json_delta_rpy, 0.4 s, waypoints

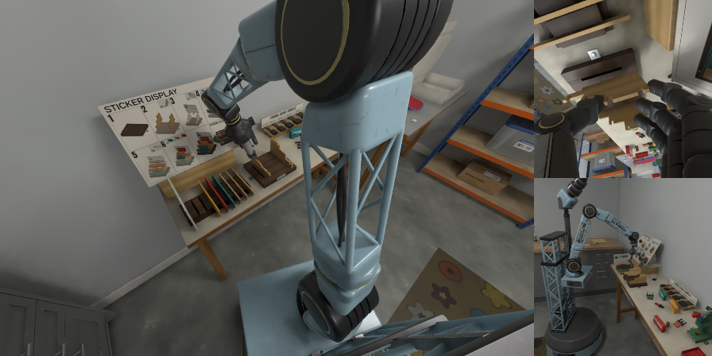R 644 82 998, 17 -33 -93, 98 8 15, 44, tips 0 -38 175, 30 44 179, 0 30 177, -30 30 177. Base. Camera 16 182 1508, 65 -18 -74, -27 -96 0

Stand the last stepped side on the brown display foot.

{"arm": {"position": {"x": -2.5, "y": 5.2, "z": -8.3}, "rotation": {"roll": 1.3, "pitch": -0.9, "yaw": -0.5}, "grip": 0.20, "thumb": {"thumb_x": 0.0, "thumb_y": 9.9, "thumb_z": -2.1}, "index": {"index_x": 0.0, "index_y": -16.1, "index_z": -2.3}, "middle": {"middle_x": 0.0, "middle_y": 0.6, "middle_z": -0.3}, "ring": {"ring_x": 0.0, "ring_y": 0.4, "ring_z": -0.4}}}
